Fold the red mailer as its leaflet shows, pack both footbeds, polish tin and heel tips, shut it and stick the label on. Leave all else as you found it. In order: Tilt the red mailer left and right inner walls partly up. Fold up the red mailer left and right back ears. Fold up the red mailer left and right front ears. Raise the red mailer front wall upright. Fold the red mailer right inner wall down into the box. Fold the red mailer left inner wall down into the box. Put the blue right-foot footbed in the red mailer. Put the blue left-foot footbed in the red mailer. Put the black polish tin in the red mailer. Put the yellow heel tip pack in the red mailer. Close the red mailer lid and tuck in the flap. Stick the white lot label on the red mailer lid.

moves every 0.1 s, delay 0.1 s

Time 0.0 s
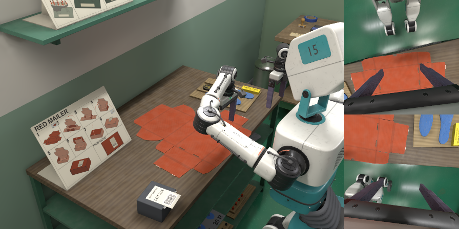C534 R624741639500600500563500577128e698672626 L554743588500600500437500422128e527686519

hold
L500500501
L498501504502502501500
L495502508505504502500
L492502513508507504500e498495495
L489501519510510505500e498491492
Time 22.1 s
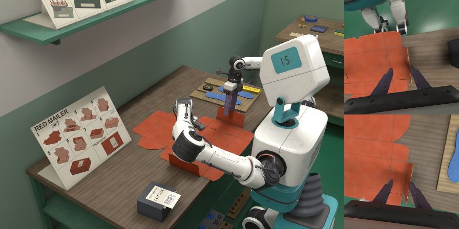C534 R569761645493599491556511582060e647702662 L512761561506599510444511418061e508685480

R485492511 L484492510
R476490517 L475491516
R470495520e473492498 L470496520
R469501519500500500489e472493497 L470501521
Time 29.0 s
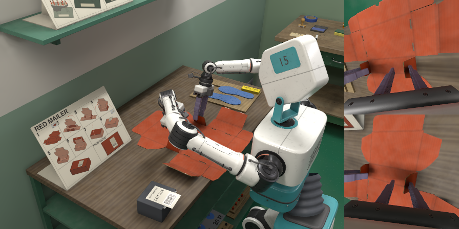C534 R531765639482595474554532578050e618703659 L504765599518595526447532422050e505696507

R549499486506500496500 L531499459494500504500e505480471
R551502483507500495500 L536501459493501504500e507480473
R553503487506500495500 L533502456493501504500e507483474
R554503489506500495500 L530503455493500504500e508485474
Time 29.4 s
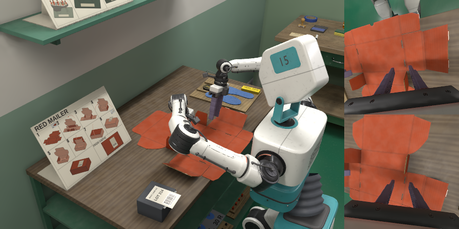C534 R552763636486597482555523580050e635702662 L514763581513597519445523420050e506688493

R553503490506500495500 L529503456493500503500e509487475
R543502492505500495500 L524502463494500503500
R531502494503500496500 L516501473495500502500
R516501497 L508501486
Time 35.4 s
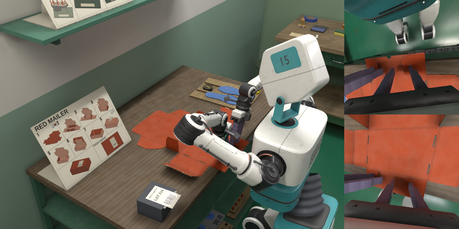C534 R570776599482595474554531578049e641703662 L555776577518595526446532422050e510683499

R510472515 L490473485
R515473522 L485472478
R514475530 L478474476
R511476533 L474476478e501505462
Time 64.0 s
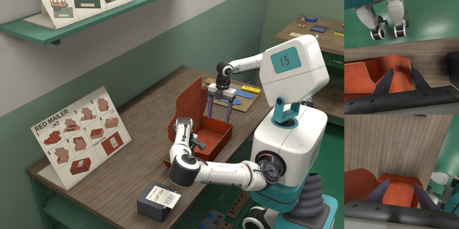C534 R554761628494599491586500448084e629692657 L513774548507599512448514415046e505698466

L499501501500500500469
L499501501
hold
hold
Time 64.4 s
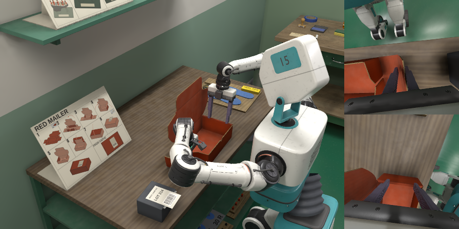C534 R554761628494599491586500448084e629692657 L513774548507599512448514415013e505698466

L500497501
L500493501
L501490502499500500500
L501487502498500501500
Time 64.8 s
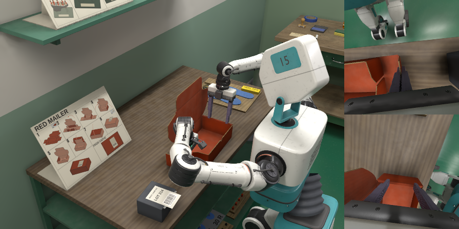C534 R554761628494599491586500448084e629692657 L513773548507599512449514415002e505697466

L502484504497500501500
L503483506496500502500e503484515
R500513500 L504484509495500503500e504481520
L505485510494500503500
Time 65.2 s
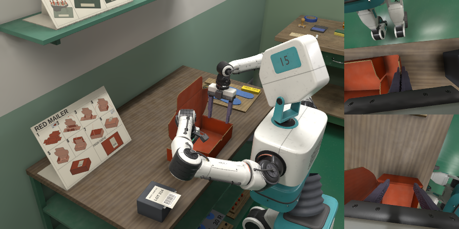C534 R554761628495599491586500448084e629692657 L514766550505600508449509415002e506693470

L506485512494500503500
L507486514495501503517
L510489518498501501500
L513492523501500499540
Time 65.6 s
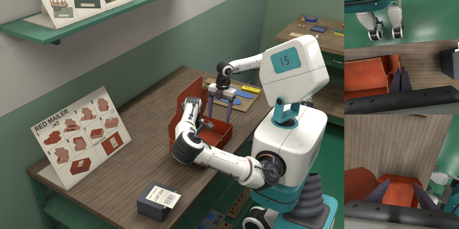C534 R554761628494599491586500448084e629692657 L517759554499600499448499414002e508685481

L514494525504500497500
L513494526506500497540e501497510
L512495524509498496522e501498502
L511494523511496495523
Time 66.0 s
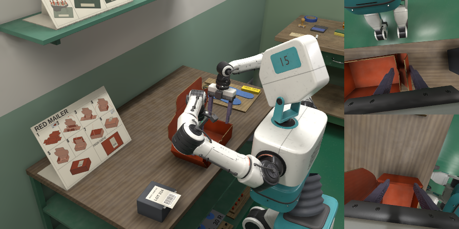C534 R554761628494599491586500448084e629692657 L523756564502600503448504414061e509683488

L510494522512493494500
L509495522512490493500
L508497521511485493500
L507499520508480493500
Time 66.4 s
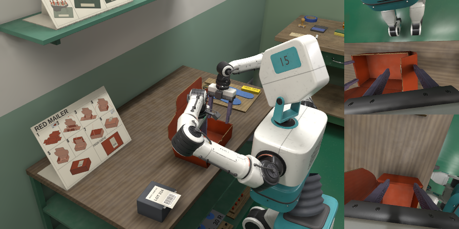C534 R554761628494599491586500448084e629692657 L527753574509598520458522412085e508685486

L504502519505475493500
L502505517502471493500e507488507
L498505510499466493500
L494504504497463491500
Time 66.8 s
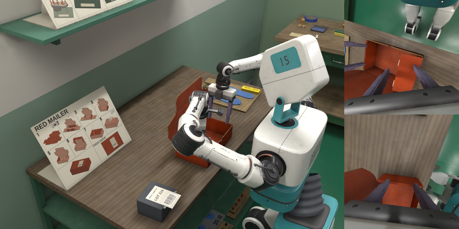C534 R554761628494599491586500448084e629692657 L529753581508595531494532405085e509682487

L490504499496461490500
L487505497495460490500e509488503
L487506494494459491500e512486504
L489507492494459492500e513486505
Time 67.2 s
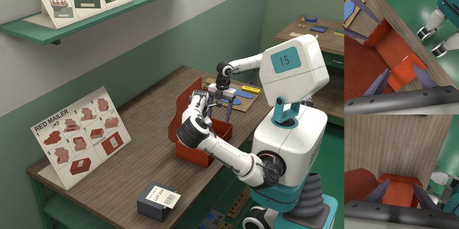C534 R554761628494599491586500448084e629692657 L526754581503596529551523417084e513677489

L491507489493457493500e514484506
L493506487493457495500e517482508
L496506487492460496500e528475514
L499506489492467497500e546465523
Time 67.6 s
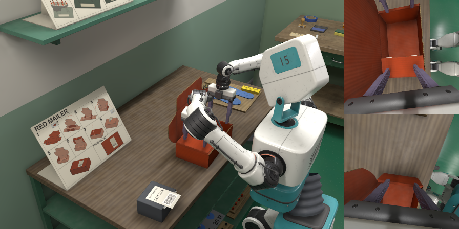C534 R554761628494599491586500449084e629692657 L521756577497598520592510462084e519670491

L499503494495480499500e538473519
Le517489508
hold
hold
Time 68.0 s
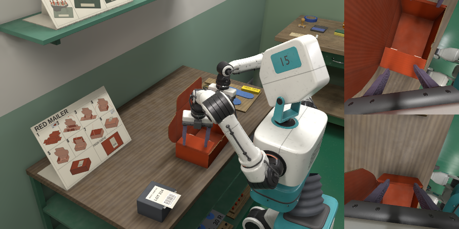C534 R554761628494599491586500449084e629692657 L521757574495599512600506492084e532660498

L496506501494496499500e504500517
L495511502490492498500e507502530
L496511503492495498500e501505524
L498508503e495506510
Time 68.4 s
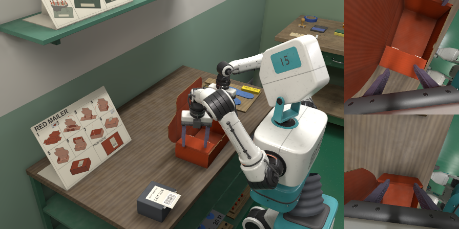C534 R554761628494599491586500448084e629692657 L521759574497600504600503498085e534661504

L499508503499501500500e498503505
L499509503501502502500e506498504
L499511503503504508500e520490505
L499513502504506512500e533484507
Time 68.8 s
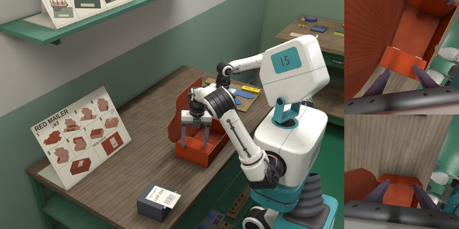C534 R554761628494599491586500448084e629692657 L520760574495600502600505499084e535661506

L499512500503508512500e535485507
L498511498502509511500e532489506
L498510496501511510500
L497509496499512509500
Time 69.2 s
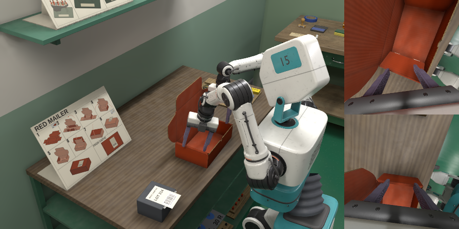C534 R554761628494599491585500448084e629692657 L520762574477597509597524490085e550654509

L498508496498512506500
L499507497498511504500e500500499
L499506497497510503500e496500498
L499506496496510502500e496501500
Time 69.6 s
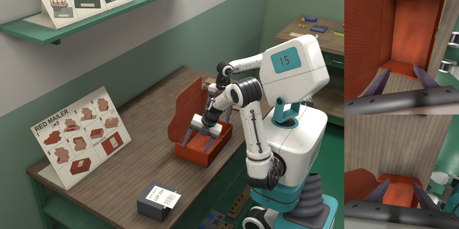C534 R554761628494599490585500448084e629692657 L520764573468594514590535476085e556652508

L498508495495509501500e496502501
L498510493495508501500e496502503
L498513492494507501500e495503504
L498515491494506501500e495503506
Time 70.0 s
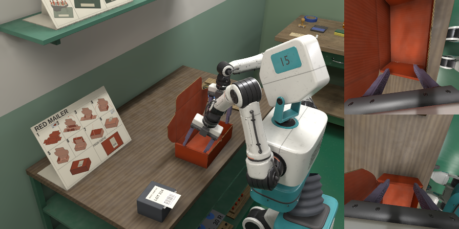C534 R554761628494599490585500448084e629692657 L520764574467593517586537466085e555652508

L498518490494505500500e495504508
L498520489493505499500e493505509
L498522489493504498500
L498523489
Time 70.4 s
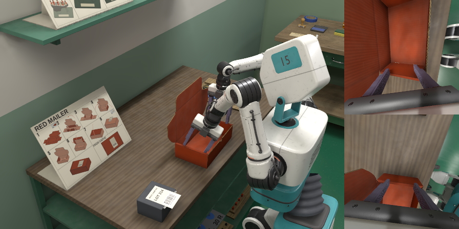C534 R554761627494599490585500448084e629692657 L521764574466593517585538463085e555652508

hold
L498523488
hold
hold
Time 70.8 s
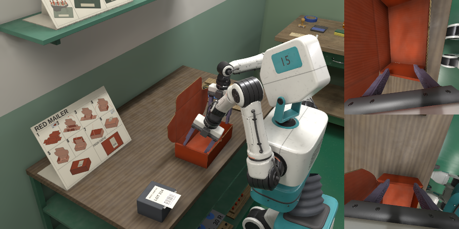C534 R554761627494599490585500448084e629692657 L521765574465592518584539463086e556652508

L496515491493504497500
L494508492494504498500
L493503493495502497500
L494499495495500497500
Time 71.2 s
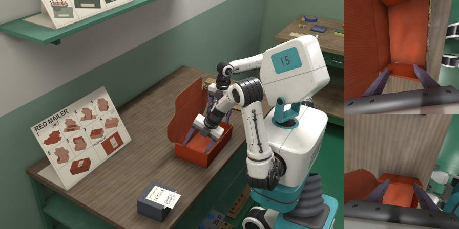C534 R553761627494599490585500447084e629692657 L520764574465592518584540462086e557652508

L496500494495502499500
L497501495496505500500
L497503495496505501500
L496504495496504501500
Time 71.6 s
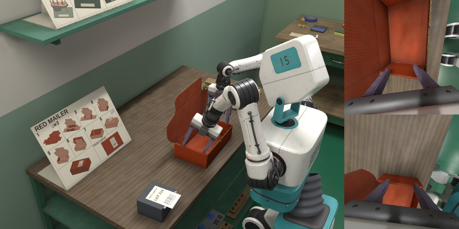C534 R553761627493599490585500447084e629692657 L519764574467593517584537461084e553653506

L497507494495504502500
L497510493495504502500
L497513493495504501500
L497515492
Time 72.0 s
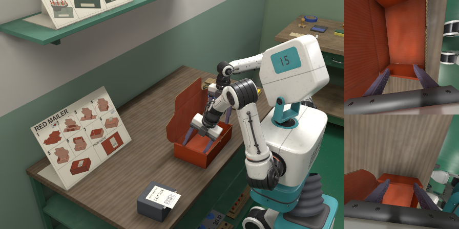C534 R553761627493599489585500447084e629692657 L520764574467593517582537457085e552653507

L498518492495503500500
L497514492495502500500
R503513505
L497506493
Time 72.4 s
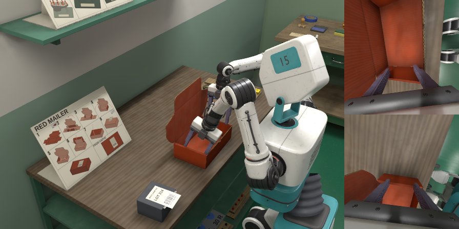C534 R553761627493599489585500448084e629692657 L520769573469594516581535454084e551654509

hold
hold
L496502498
L497501502496500502503
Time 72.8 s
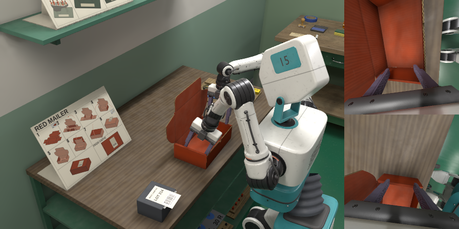C534 R553761627493599489585500448084e629693657 L520769573469594515581534453084e551654509

L498500504496501502500
L499498505497502502516
R502514503 L498494505499502502500
R501515503 L496491505501501502528
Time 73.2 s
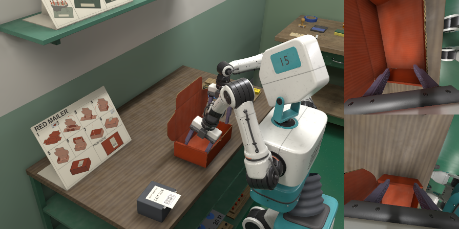C534 R553761627494599490585500448084e629692657 L520769574468594512580534451084e551655512

R501517503 L495490504502500502500
L495490503502499503503
R502518503 L495493502502498503500
L495496500502496502500
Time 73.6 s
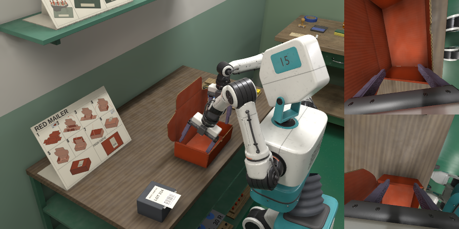C534 R553761627494599490586500449084e629693657 L518764576464592515579538452115e553654510

L495499498502494500500
L496500497502492498500e505499499
L496501497502492498500e504499499
L495501497502494499500e502499499
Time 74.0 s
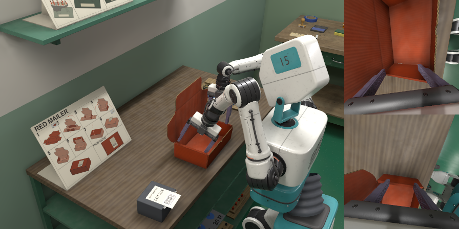C534 R553761627493599489586500449084e629693657 L517763575463592515583540461115e555653509

L495503496
L496503496499502500500
L497502497498504501500
L496503495497504501500
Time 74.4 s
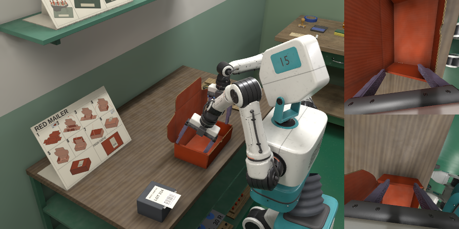C534 R553761627493599489586500449084e629693657 L516763574463592516585540466115e555653508

hold
hold
hold
L497503495
L497505495496502501500
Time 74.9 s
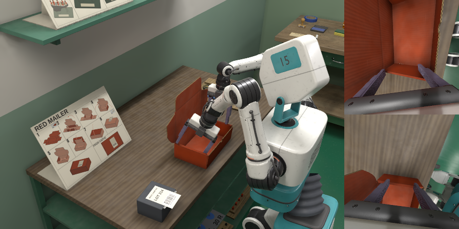C534 R553761627493599489586500449084e629693657 L515764574464592517584540464115e554653508

L498508495495502500500
L499509494495502499500
L499511494495503498500
L500513493494503498500
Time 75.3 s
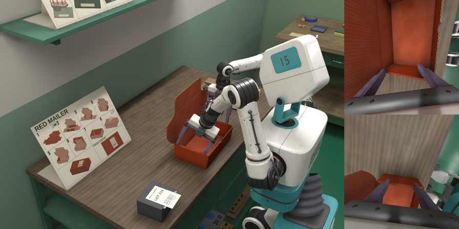C534 R553761626493599489586500448084e629693657 L516765574465592516585538463114e553653508

L500514492494502498500
L501517492493503497500
L501520491492503496500
L502522491492504495500
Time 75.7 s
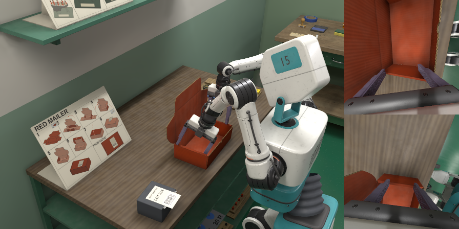C534 R553761626493599489586500448084e629693657 L516765574466593516585537462115e551654508

L502522491492504494500
hold
hold
L501519492493503495500
L500515492494503497500
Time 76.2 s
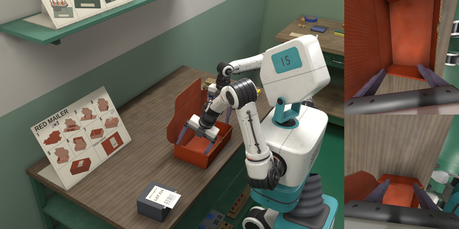C534 R553761626493599489585500448084e629693657 L516765574466593515585537462115e551654509

L499510493495502498500
L498506494496502499500
L497502495497501501500
L496498495497501502500
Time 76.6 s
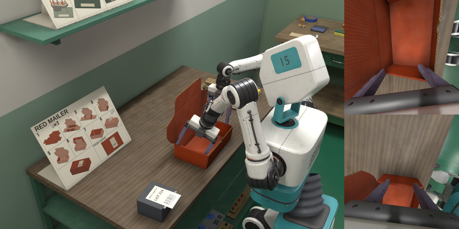C534 R553761626493599489585500448084e629693657 L516766573465592516584538462116e553653509

R504518507 L494497495497502502500
R504519508 L495499495498503502500
R504519509 L494501494497503502500
R505520510 L494502493496503502500
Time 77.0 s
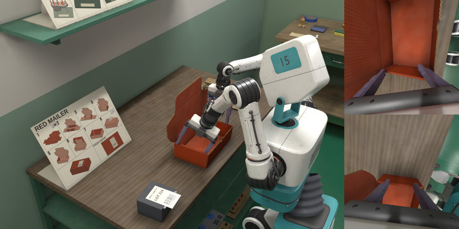C534 R553761627493599489585500448084e629693657 L516764573463591517583540463115e554653507

R505520511 L494503492
L494503491495503502500
R505521511
L494504491
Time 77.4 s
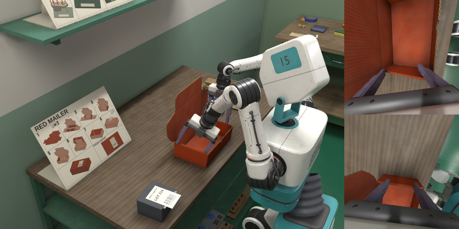C534 R553761627492599487585500448084e630693658 L515763573464591518583541463115e554652507

hold
L494504491
L494504491
L494506491
L495509491
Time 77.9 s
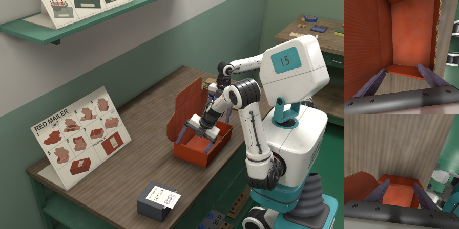C534 R553761627492599487585500448084e630694658 L515764573464591518583541463115e554652507

L495511491494503501500
L496512491
L497512490493504500500
L497513490493504500500
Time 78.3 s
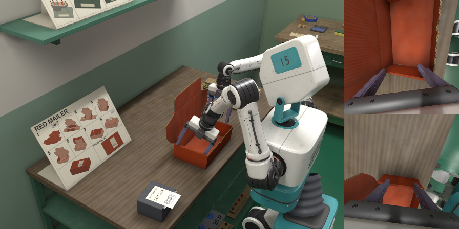C534 R553761627492599487585500448084e630694658 L515766573465592518584540462114e553653508

R505520509 L498515490492504499500
L499518490491504498500
L500520490490504497500
L501521489490505495500
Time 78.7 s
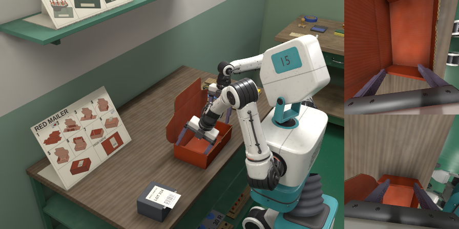C534 R553761627492599487585500448084e630694658 L515766573465592518584539462114e552653508

L501522489
hold
hold
hold
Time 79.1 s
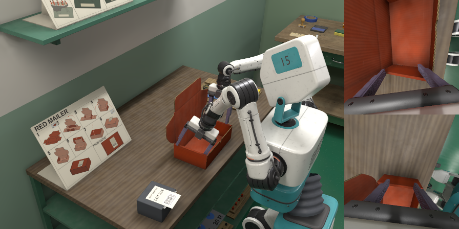C534 R553761628492599487585500447084e630694658 L515766573465592518584539462115e552653508

R503518505504500497500 L502518494491503495500
R501516501 L503515498492502496500
R500513500e495495497 L503510501494500497500
R500508500 L502505502497499497496
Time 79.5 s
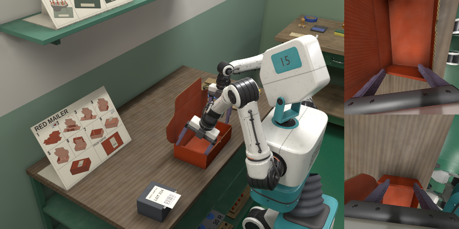C534 R553761627493599488585500447084e629693658 L515766573463592515583540462116e553653510

R501501500 L502498503500499498500
R501492500502501499500 L502489504502498499500
R504477499 L505472502501498498500e490496478
R510467502501501500500 L508458497499500496480e475499463
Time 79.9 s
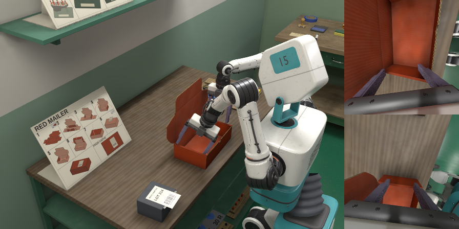C534 R553760627494599490585500447084e629691657 L516764574464592514585539464115e554653509

R519473518501508500500 L504459490502505489500e456508446
R526485536501515501500 L498465486506510483495e441523434
R526493546501520501500 L494467484509512480500e437540433
R521496550501522501500 L491465484509511480493e444550443
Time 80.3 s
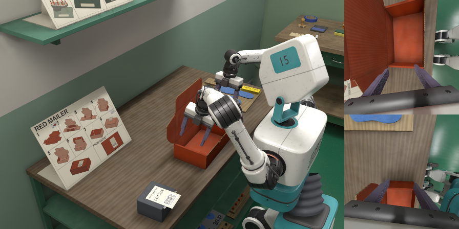C534 R563748637491599493576502435084e639690657 L517745569483596522587525458090e536657486

R515499553500524502500 L486462485509509481500e457549459
R511501555500525503503 L483459487509506483493e473537473
R509503556500525503500 L481457491510504485500e482526485
R508503555500525503500 L479457495510503487493e486519496
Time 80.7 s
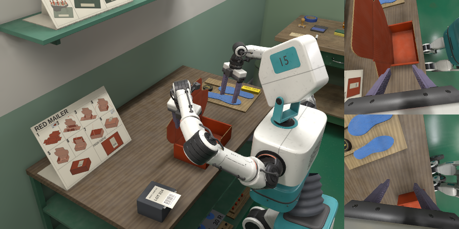C534 R569747660486599496547503412084e651695659 L511728563513592536586508450076e518677467

R507503555500525503500 L476459502509503488500
R507503555500525503500 L475461511509502489493
R507503556500526503500 L475465519509501492500e487507527
R507503555500526503500 L476472523508500495500e486510531
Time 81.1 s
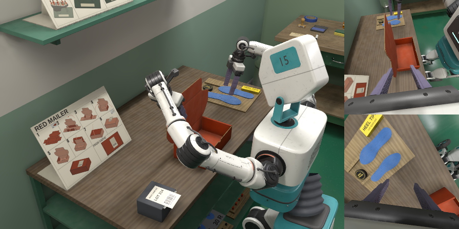C534 R573748684481598501511504401087e655699660 L500709565530582548585500447062e512682469

R507502554501525503500 L481481520506499496500e490507527
R508504554501524503500 L488488514504499498500
R509510553500522503500 L494494507
R509517551500520504500 L498499503501500500500
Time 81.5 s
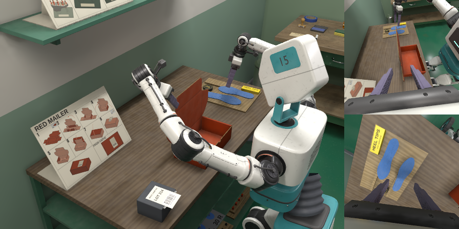C534 R576750708478597508474503404087e652700661 L493702572534577554585500447062e508685481

R509525545500517503500e490507503
R509529538500513503500e492508503
R507524527501508502500
R505516517501505501500
